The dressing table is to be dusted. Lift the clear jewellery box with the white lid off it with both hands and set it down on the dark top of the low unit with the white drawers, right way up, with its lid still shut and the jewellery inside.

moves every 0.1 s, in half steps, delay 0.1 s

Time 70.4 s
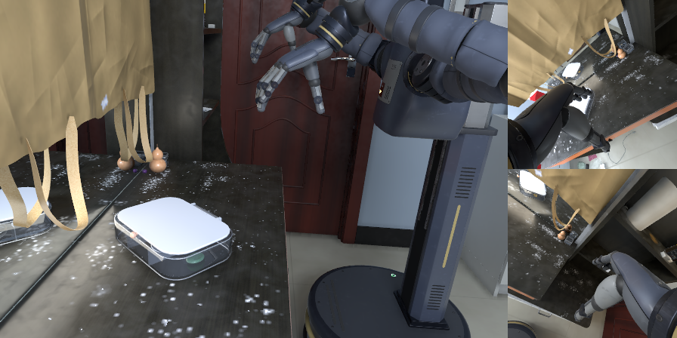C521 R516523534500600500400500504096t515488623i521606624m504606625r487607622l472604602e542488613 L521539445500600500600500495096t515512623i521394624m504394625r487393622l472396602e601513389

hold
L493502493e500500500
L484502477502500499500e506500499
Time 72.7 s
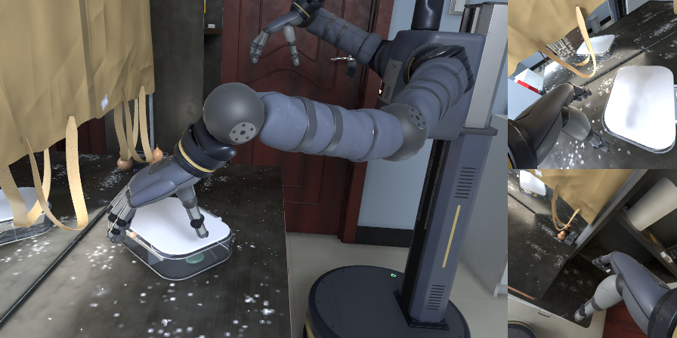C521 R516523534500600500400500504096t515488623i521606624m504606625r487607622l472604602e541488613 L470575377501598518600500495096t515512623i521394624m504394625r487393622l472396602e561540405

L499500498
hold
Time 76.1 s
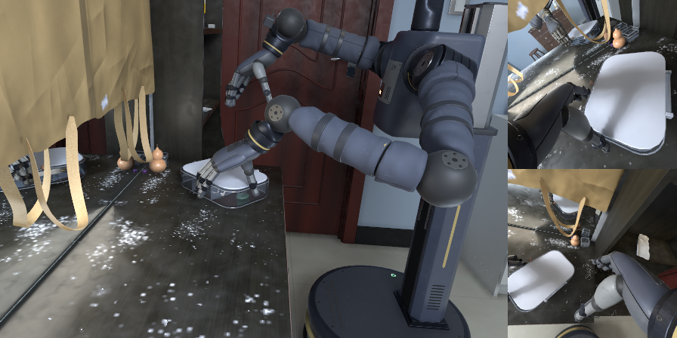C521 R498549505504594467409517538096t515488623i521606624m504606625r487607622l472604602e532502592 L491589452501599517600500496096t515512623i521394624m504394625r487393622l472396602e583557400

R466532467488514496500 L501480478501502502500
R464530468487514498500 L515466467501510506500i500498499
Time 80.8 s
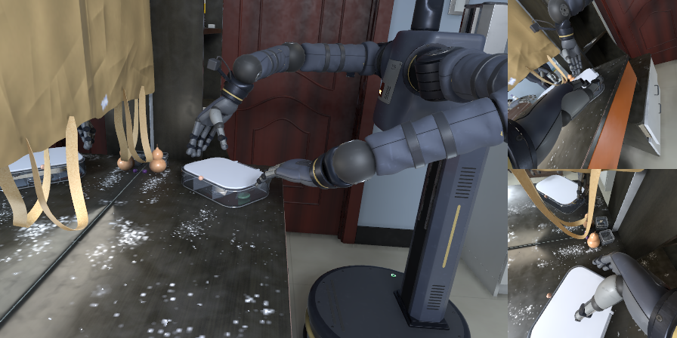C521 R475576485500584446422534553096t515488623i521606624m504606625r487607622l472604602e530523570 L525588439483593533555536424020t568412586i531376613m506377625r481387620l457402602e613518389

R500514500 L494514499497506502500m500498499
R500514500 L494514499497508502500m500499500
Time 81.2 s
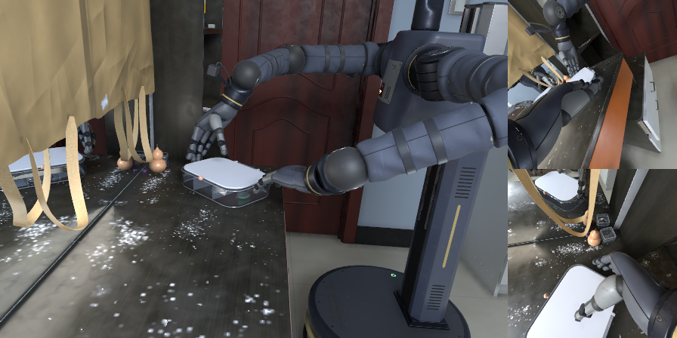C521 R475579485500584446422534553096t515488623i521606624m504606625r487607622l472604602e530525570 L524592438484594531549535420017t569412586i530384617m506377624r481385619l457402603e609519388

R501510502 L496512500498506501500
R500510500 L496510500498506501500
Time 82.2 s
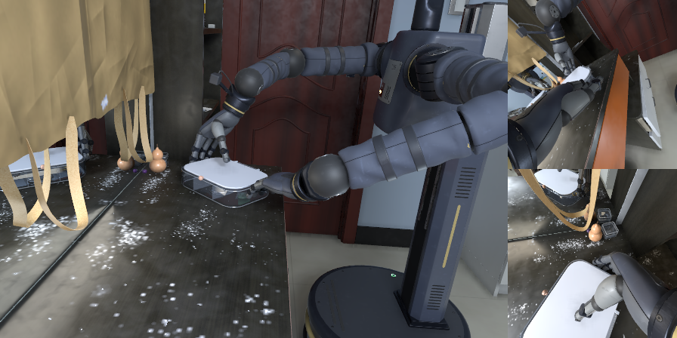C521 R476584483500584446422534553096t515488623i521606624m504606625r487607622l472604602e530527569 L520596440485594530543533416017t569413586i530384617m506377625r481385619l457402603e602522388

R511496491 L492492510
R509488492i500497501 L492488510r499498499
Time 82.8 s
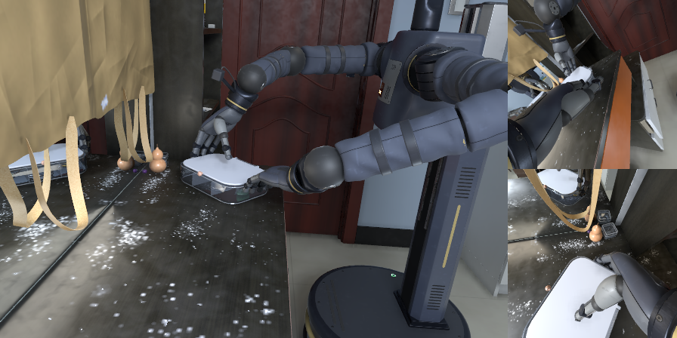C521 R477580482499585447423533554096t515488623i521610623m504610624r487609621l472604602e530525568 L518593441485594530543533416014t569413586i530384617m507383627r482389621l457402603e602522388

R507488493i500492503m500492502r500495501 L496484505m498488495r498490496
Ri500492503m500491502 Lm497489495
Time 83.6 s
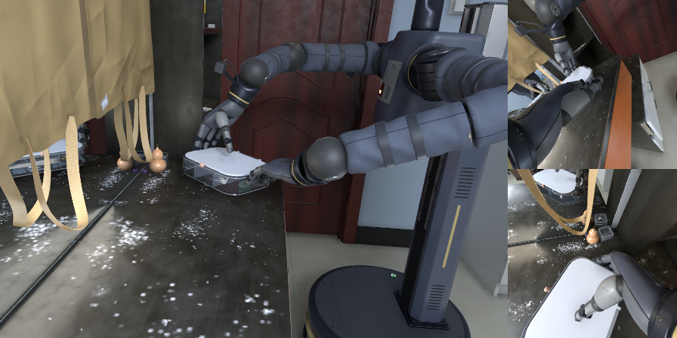C521 R479577485497585447423533556096t515488623i521607623m504608625r487608622l472604602e530523572 L520589442485594530542534416016t569413586i530384617m506379625r481385619l457402603e604521388

R566486558498508497500m500489502r500495501 L531484561500512500500m497487493
R567486567496510498500i499490503 L528484568500514500500
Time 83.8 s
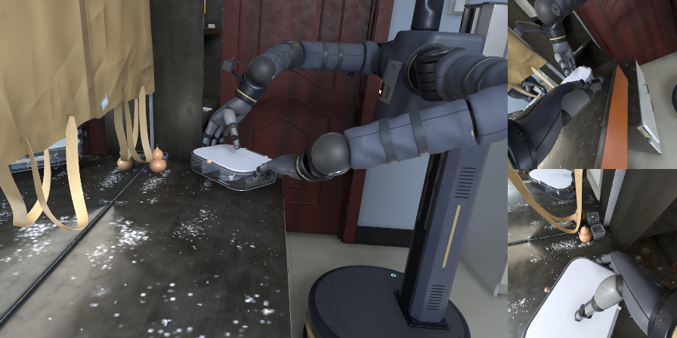C521 R484575491495585447425532558096t515488623i521607623m504608625r488608622l472604602e529521578 L524588447486594531539533414016t569413586i530384617m506378625r481385619l457402603e606520388

R563490572496512498500i499489503r500494501 L525484574500516500500
R556490576498512497500m500488502 L518484578500514500500m496486493
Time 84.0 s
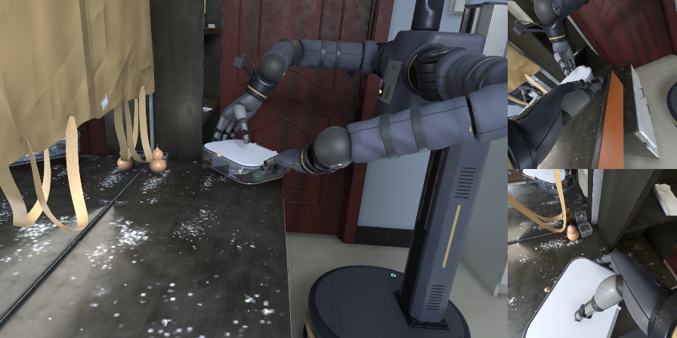C521 R490574499492584447428532562096t515488623i521607623m504608625r488607621l472604602e529520587 L527587453488594531534533412016t569413586i530384617m506378625r481385619l457402603e606520388

R551490579498510497500 L513486581500514500500r498490495
R547492579497508495500i500489503 L509488584501514502500
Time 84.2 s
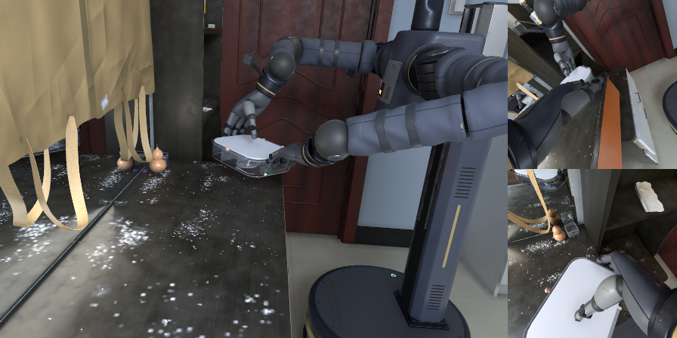C521 R495573509489585448432532566096t515488623i521607624m504608625r487607621l472604602e530518596 L530585461490594531530533410016t569413586i530384617m506379625r481385619l457402603e604520388

R541496578497508495500m500488502 L505490588501512502500m496486492
R536496577496508498500i500488503m500487502 L503492589500510500500m496486492
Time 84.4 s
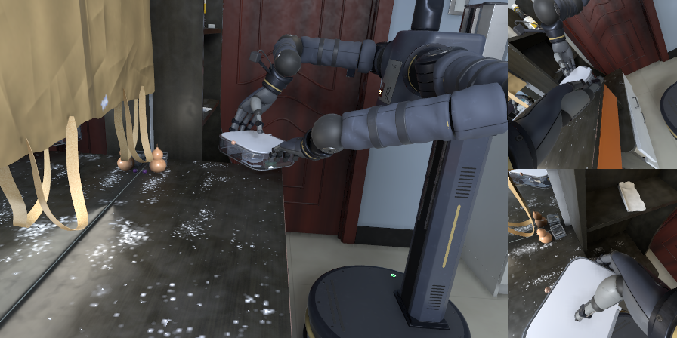C521 R499572519487585448435532569096t515488623i521607624m504608625r487607621l472604602e532517605 L532584469491594532525533409016t569413586i530384617m506378625r481385619l457402603e601522389

R531498577496506498500i500487504 L501494589502508499500m496485492
R526502576498504497500i499486504r500494502 L501496589503506501500
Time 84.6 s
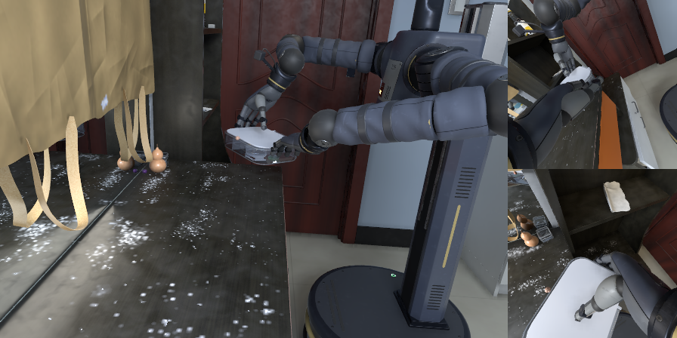C521 R502571528484584449438532572096t515488623i521607624m504608625r487607621l472604602e535517614 L533584478493594532521533408016t569413586i530384617m506378625r481385619l457402603e595524389

R522506573i499484504 L502500591501506502500e424518518
R521508572495500496500m501486502 L501502589m496484491r497489495
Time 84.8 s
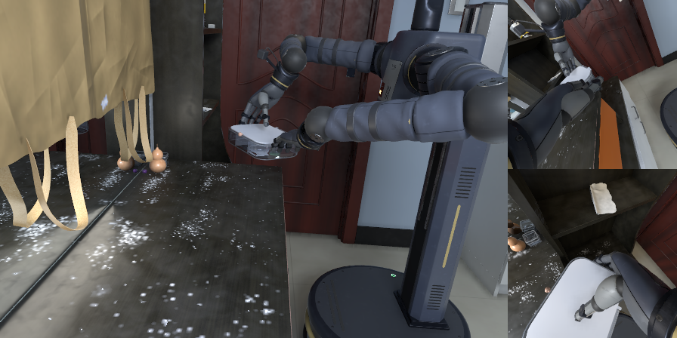C521 R504571538483585450440532573096t515488623i521607624m504608625r487607621l472604602e539517622 L533584487494594533519534408016t569413586i530384617m506378625r481385619l457402603e589527390

R518510571m501486501 L499504590
R516514568 L499510590500500500500m495484491
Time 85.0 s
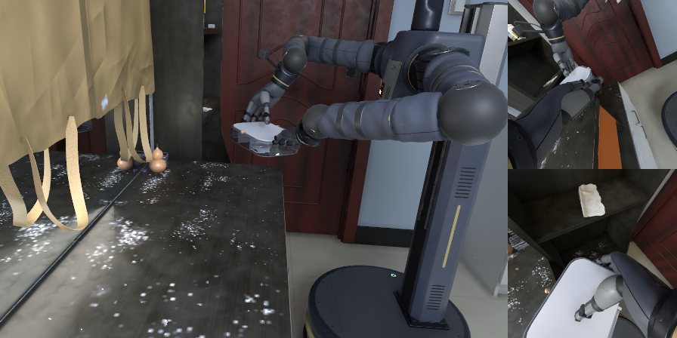C521 R505572547483585450441532574096t515488623i521606624m504607625r487607622l472604602e544518631 L534585495494594533517533407016t569413586i530384617m506378625r481385619l457402603e581528393

R513520563496494498500 L501512589500498500500
R510526562496492498500 L502516588501496502500
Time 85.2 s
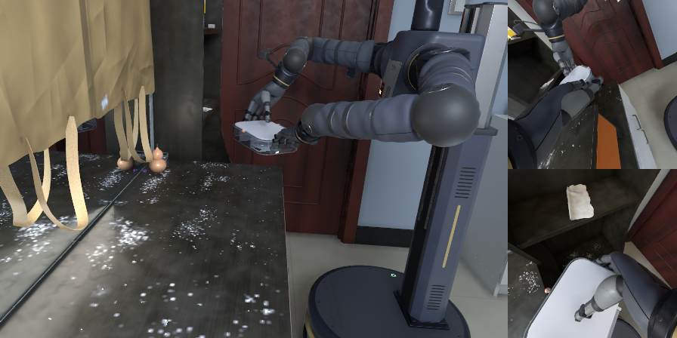C521 R506573557483585450441532574096t515488623i521606624m504607625r487607622l472604602e550519639 L535586504494594532517533407016t569413586i530384617m506378625r481385620l457402603e572530396

R507530561496490498500 L503520589501494502500m495483490
R505536558496490498500 L503528589501494502500r498488493
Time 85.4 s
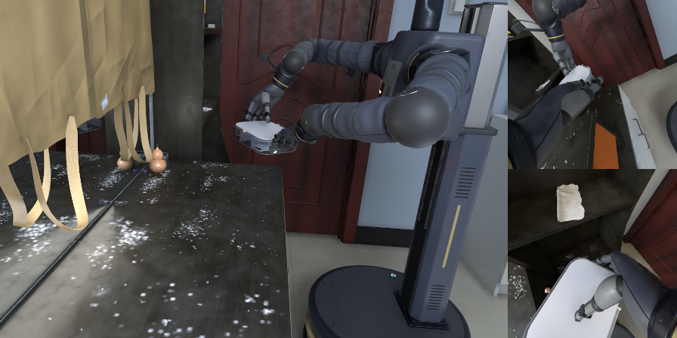C521 R506575565483585449440532573096t515488623i521606624m504607625r487606622l472604602e557520645 L535589513494595532519533407016t569413586i530384617m506378625r481385620l457402603e564533401

R500544554496488498500 L502534588503490501500m495483490
R498552550496484498500m500486502r501496501 L503542585503488501500
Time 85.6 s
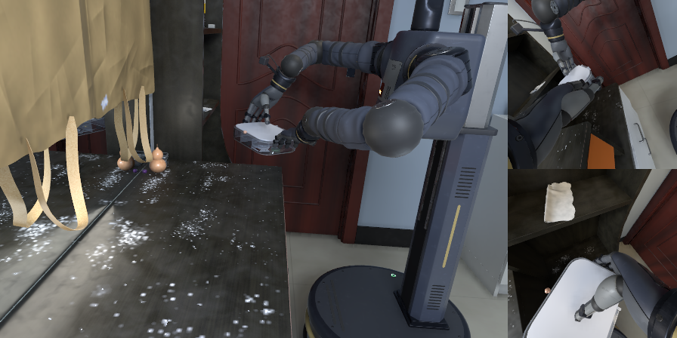C521 R506579573484585449438532572096t515488623i521606624m504607625r487606622l472604602e564522651 L537592522493595531521532408017t569413586i530384617m505378625r481385620l457402603e558540407

R497560544496482498500 L504552582502486503500m495482490
R494570536495482496500 L501562577502484503500
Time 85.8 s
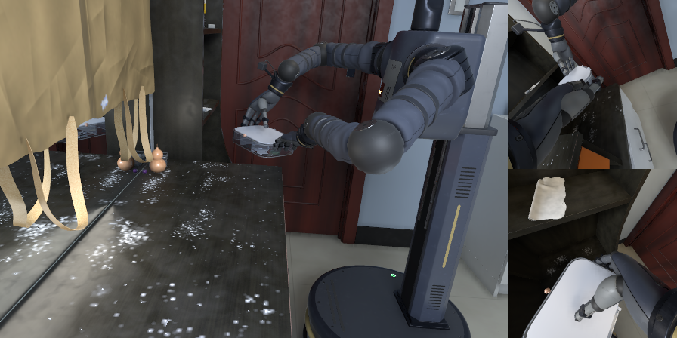C521 R504584580487585449435532569096t515488623i521606624m504607625r488606622l472604602e570524655 L538597530492595532525533409017t569413586i530384617m505378624r481385619l457402603e555551414

R492580529495482496500 L498570569501482502500
R488586519498480497500e498520497 L496576561501482502500r497488494
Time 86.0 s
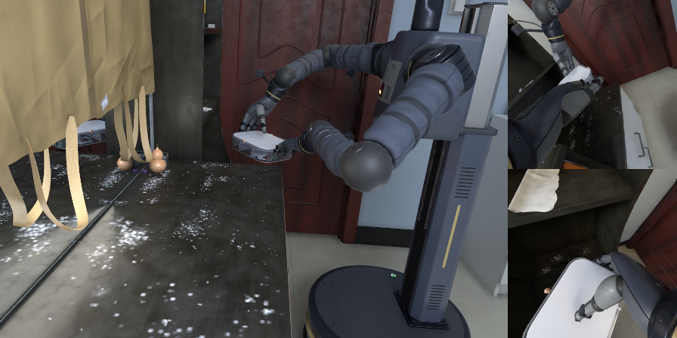C521 R503591586490585448431532565096t515488623i521606624m504607625r488607622l472604602e574526657 L539605538490594532530533410017t569413586i530384617m506377624r481384619l457402603e556563421

R487594510498482497500r500496501 L493582554501484502500r497489494
R487596501495484496500 L490588544501484502500
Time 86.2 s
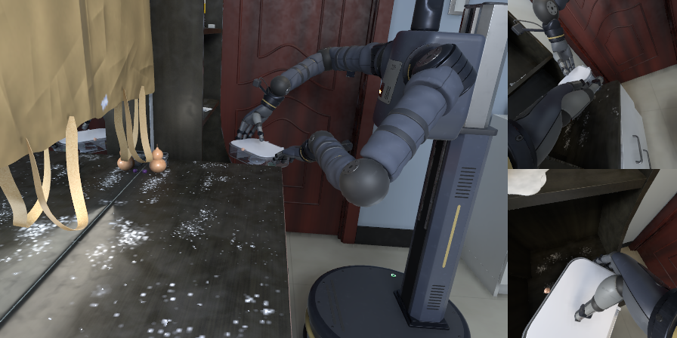C521 R500600590494585448427532560096t515488623i521606624m504607625r488607622l472604602e574528657 L539613544488594531536533413017t569413586i530384617m506377624r481384618l457402603e559573428

R489602497495484496500 L484590536501486502500
R489602493496486498500 L480592529499488503500
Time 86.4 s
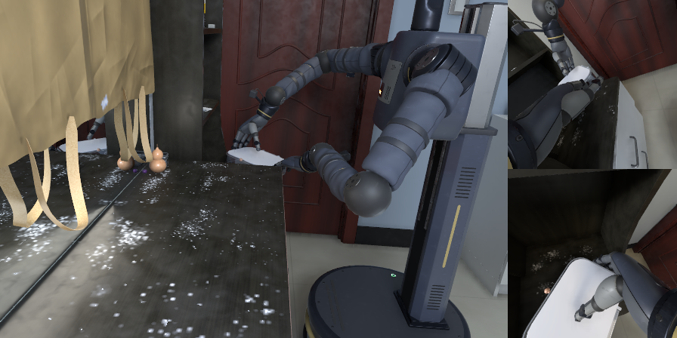C521 R498610592497585447424532556096t515488623i521606624m504607625r488607622l472604602e572531655 L539624548487594530541533415018t569413586i530384617m505376624r481383618l457402603e564581433

R492598491498490497500 L479588523499490503500e528536542
R497592488 L480578517501494502500r497491495
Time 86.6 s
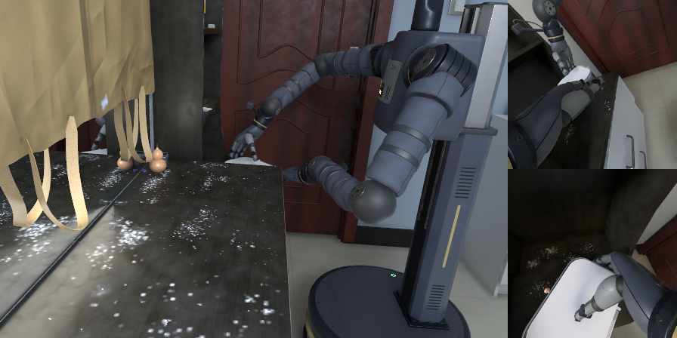C521 R496618593499585447422532553096t515488623i521606624m504607625r488606622l472604602e569536653 L539632551486594530543533416018t569413586i530384617m505376624r481383618l457402603e569587438

R502578487496496498500 L481564512501496502500m496485491
R506564487 L482552509
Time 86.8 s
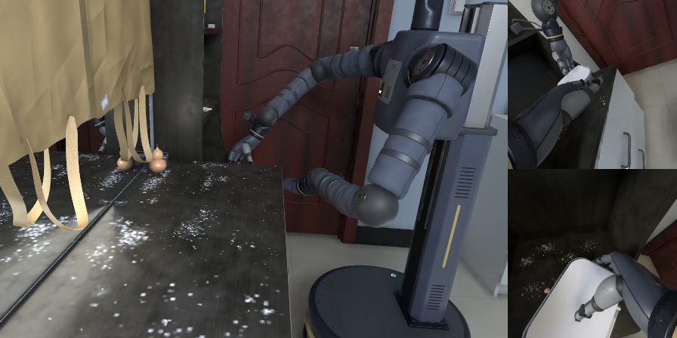C521 R494628593500585447421532551096t515488623i521605624m504607625r488606622l472604602e566540650 L538642552485595529545533417018t569413586i530384617m505376624r481383618l457402603e571589441

R509550488r500497501 L485538509r497492496
R510540487 L486526508
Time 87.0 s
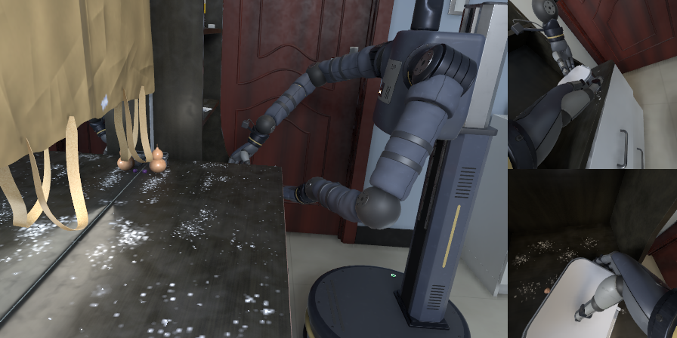C521 R492637593500585447420532551096t515488623i521605624m504606625r488606622l472604602e565544648 L537651553484595529546533417018t569413586i530384617m505376624r481383618l457402603e574591443

R511532484e487510487 L488518507m496486492
R512528485e488508488 L488514507r497492496
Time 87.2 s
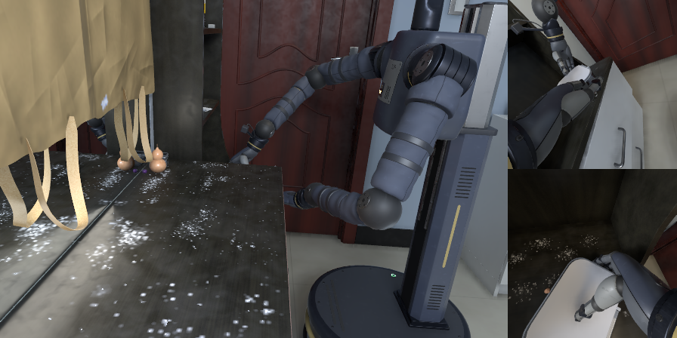C521 R492640593500585447420532551096t515488623i521605624m504606625r488606622l472604602e564546647 L537654553484594529546533417018t569413586i530384617m505376624r481383618l457402603e575593445

R511520484e495508491 L488506507
R514512484m500486501r500498501e497506495 L489502505r498493496
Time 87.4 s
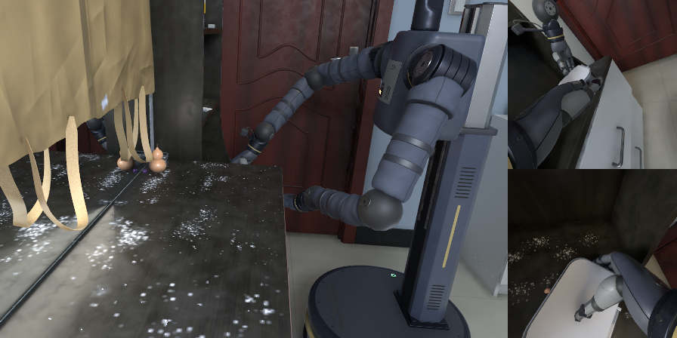C521 R492643593500585447420532551096t515488623i521605624m504606625r488606622l472604602e563546645 L536656553484594529546533418018t569413586i530384617m505376624r481383618l457402603e576594446

Re499504498 Lr498494496
Lm496488493
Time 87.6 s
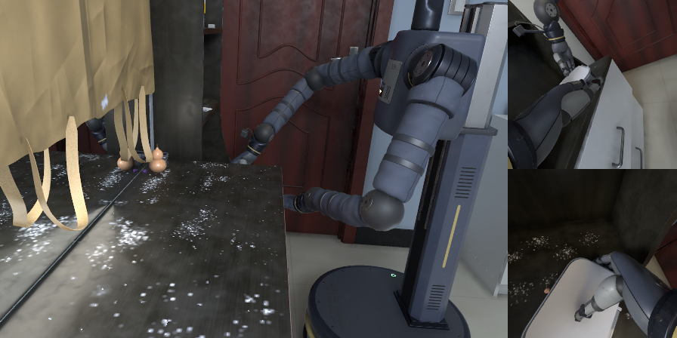C521 R492644593500585447420532551096t515488623i521605624m504606625r488606622l472604602e563547645 L537657553483594530546534418018t569413586i530384617m505375624r481382618l457402603e576594446

Lr498495497
Rr500498500 Lm496489493
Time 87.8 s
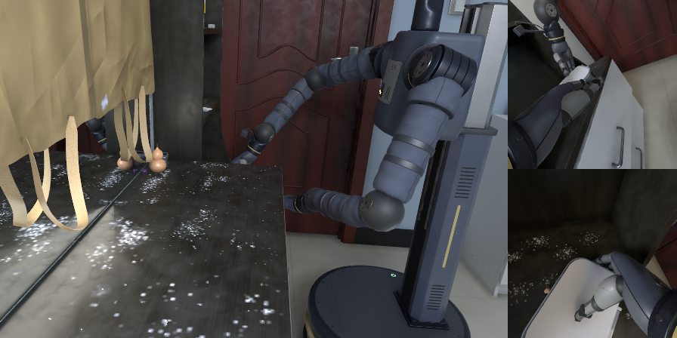C521 R492644593500585447420531551096t515488623i521605624m504606625r488606622l472604602e563547645 L537657553483594530546534418018t569413586i530384617m506375623r481382617l457402603e577594446

Lm496489494r498496498
R512506488
R506504491 L492496502m496489494r498496498
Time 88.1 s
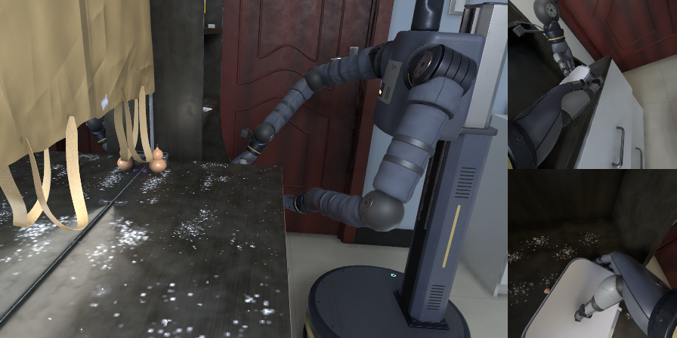C521 R492644593500585447420531551096t515488623i521605624m504606625r488606622l472604602e563547645 L536657553483594530546534418018t569413586i530384617m506375623r481382618l457402603e576594446

R500502496m500487502 L496496500r498497499
R496500500r499500500 L499496498m496490494r499497499
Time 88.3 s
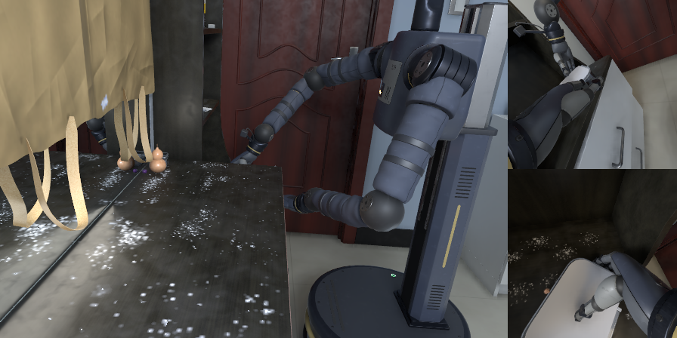C521 R491644594500585447420532551096t515488623i521604625m504604625r488605622l472604602e563547645 L537657553483594530546534418018t569413586i530384617m505375624r480382618l457402603e577594446

R493492504498498497500i500490502m500491501r500502500 L505494492r499498499
R490482504m500495500 L512494485m497492496
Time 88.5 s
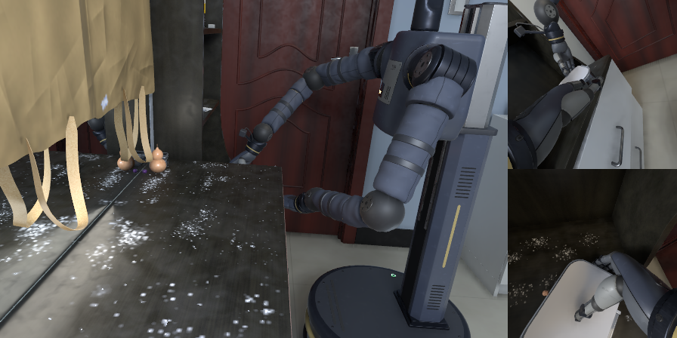C521 R491644594501584446420533550096t515488623i521599626m504600626r488605622l472604602e562546645 L537657552484594529546534418019t569413586i530384617m505374623r480381617l457402603e577594445

R491464501m500499500 L523494476i502484491m498476482r499486491l497486492
R494442499m500505499 L535494469i503477484m500472474r498478484l495480486
